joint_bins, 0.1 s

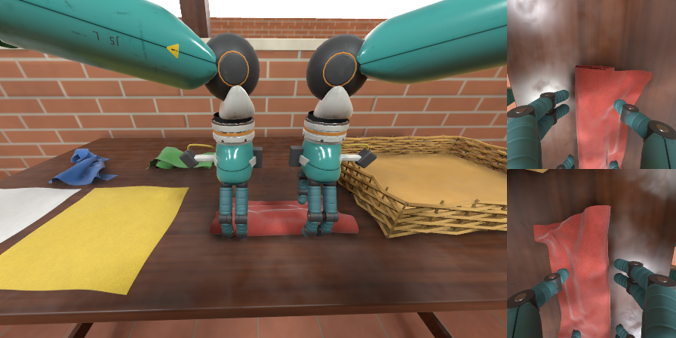R joints 83 45 -83 99 81 -75 -108, 445 -104 32, 1 0 -100, -100 1 -1, 65, tips 0 -42 146, 12 40 147, -12 41 147. L joints 88 34 -86 92 -97 74 76, 440 28 32, 0 0 -100, 100 -2 0, 65, tips 0 41 146, 12 -40 146, -12 -40 147. Torso joints 479. Base. Head 0 29. Camera 199 0 260, 88 0 -48, 0 -100 0

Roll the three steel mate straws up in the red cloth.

127 127 128 127 127 129 128 133 128 128 128 128 128 128 128 128 128 127 128 128 127 127 127 128 131 128 128 128 128 128 128 128 128 128 128 128 128 128 128 128
